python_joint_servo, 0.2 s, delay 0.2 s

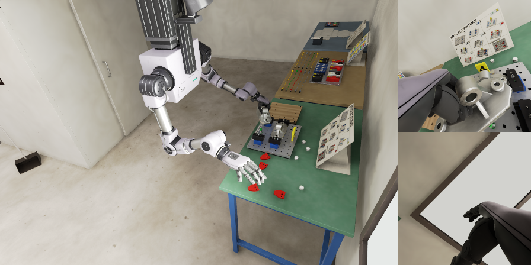R joints 0 0 120 -14 -52 5, 534 -314 405, 51 -19 -84, 85 -7 53, 96, tips 15 -12 123, 26 105 124, 5 106 125, -16 106 122, -40 102 103. L joints -29 40 107 5 -49 55, 344 492 201, -1 0 -100, -88 -48 1, 12, tips 15 -33 124, 22 -60 125, 5 -59 125, -12 -43 56, -28 -40 51. Torso joints 767. Base. Camera 757 -930 1152, -47 65 -60, 86 49 -13
right.servo_j([0.000, 0.000, 2.096, -0.247, -0.908, 0.094])
right.gripper.move(0.096)
right.move_thumb(0.015, -0.012, 0.123)
right.move_index(0.026, 0.105, 0.124)
right.move_middle(0.005, 0.106, 0.125)
right.move_ring(-0.016, 0.106, 0.122)
right.move_little(-0.040, 0.102, 0.103)
left.servo_j([-0.503, 0.698, 1.868, 0.093, -0.862, 0.953])
left.gripper.move(0.012)
left.move_thumb(0.015, -0.033, 0.124)
left.move_index(0.022, -0.060, 0.125)
left.move_middle(0.005, -0.059, 0.125)
left.move_ring(-0.012, -0.043, 0.056)
left.move_little(-0.028, -0.040, 0.051)
torso.move(0.767)
base.move(0.000, 0.000, 0.000)

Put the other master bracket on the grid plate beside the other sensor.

right.servo_j([0.001, -0.002, 2.095, -0.248, -0.906, 0.093])
left.servo_j([-0.480, 0.698, 1.741, 0.324, -0.636, 0.530])
left.gripper.move(0.000)
left.move_thumb(0.020, -0.070, 0.105)
left.move_index(0.020, -0.040, 0.116)
left.move_middle(0.005, -0.041, 0.116)
left.move_little(-0.028, -0.041, 0.051)
